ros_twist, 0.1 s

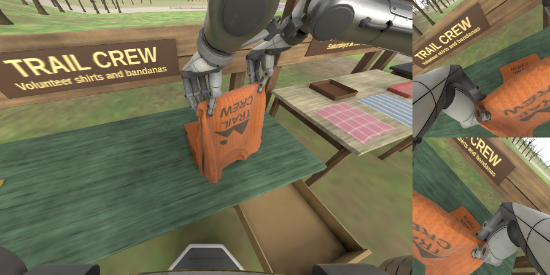R 569 -160 1199, -7 -5 -100, 80 60 -8, 6, tips 15 32 135, 25 53 135, 3 54 136, -11 51 131. L 450 0 1199, -7 -5 -100, -80 -60 8, 4, tips 15 -32 135, 25 -52 135, 9 -53 136, -11 -52 131. Base. Head 0 46. Camera 136 -2 1412, 69 0 -72, 0 -100 0

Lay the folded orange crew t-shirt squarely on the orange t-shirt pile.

right_twist: {linear: {x: -0.041, y: -0.061, z: -0.002}, angular: {x: -0.03, y: -0.03, z: -0.37}}
right_gripper: {position: 0.000}
right_thumb: {thumb_x: 0.000, thumb_y: 0.000, thumb_z: 0.000}
right_index: {index_x: 0.000, index_y: 0.000, index_z: 0.000}
right_middle: {middle_x: 0.000, middle_y: 0.000, middle_z: 0.000}
right_ring: {ring_x: 0.000, ring_y: 0.000, ring_z: 0.000}
left_twist: {linear: {x: 0.012, y: -0.026, z: -0.005}, angular: {x: 0.01, y: 0.01, z: -0.37}}
left_gripper: {position: 0.000}
left_thumb: {thumb_x: 0.000, thumb_y: 0.000, thumb_z: 0.000}
left_index: {index_x: 0.000, index_y: 0.000, index_z: 0.000}
left_middle: {middle_x: 0.000, middle_y: 0.000, middle_z: 0.000}
left_ring: {ring_x: 0.000, ring_y: 0.000, ring_z: 0.000}
cmd_vel: {linear: {x: 0.000, y: 0.000}, angular: {z: 0.00}}
head: {pan: 0.00, tilt: 0.00}
